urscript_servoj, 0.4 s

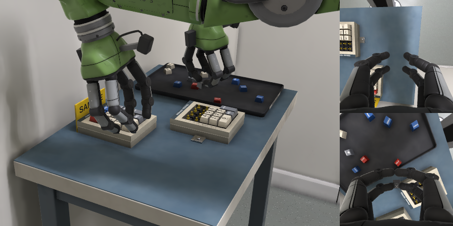R joints -24 -7 47 61 122 138 -1, 452 -59 61, -7 -13 -99, -87 49 0, 0, tips 18 -10 128, 18 5 127, -18 13 131, -18 -13 131. L joints 9 2 61 33 119 153 17, 477 251 102, -31 -10 -95, -2 99 -11, 30, tips 18 23 146, 18 -23 147, -18 -23 147, -18 23 147. Torso joints 820. Base. Camera 126 841 452, 38 -81 -44, -90 -44 2
servoj([-0.4140, -0.1192, 0.8262, 1.0667, 2.1288, 2.4102, -0.0141]) # right
rq_move(255) # right
set_thumb([0.018, -0.010, 0.128]) # right
set_index([0.018, 0.005, 0.127]) # right
set_middle([-0.018, 0.013, 0.131]) # right
set_ring([-0.018, -0.013, 0.131]) # right
servoj([0.1652, 0.0336, 1.0675, 0.5764, 2.0729, 2.6741, 0.2930]) # left
rq_move(195) # left
set_thumb([0.018, 0.023, 0.146]) # left
set_index([0.018, -0.023, 0.147]) # left
set_middle([-0.018, -0.023, 0.147]) # left
set_ring([-0.018, 0.023, 0.147]) # left
set_torso([0.820])
set_base([0.000, 0.000, 0.0000])

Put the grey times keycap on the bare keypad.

servoj([-0.5017, -0.1203, 0.7115, 1.2371, 2.1132, 2.5889, 0.7178]) # right
set_index([0.018, 0.004, 0.127]) # right
set_middle([-0.018, 0.004, 0.126]) # right
set_ring([-0.018, -0.005, 0.126]) # right
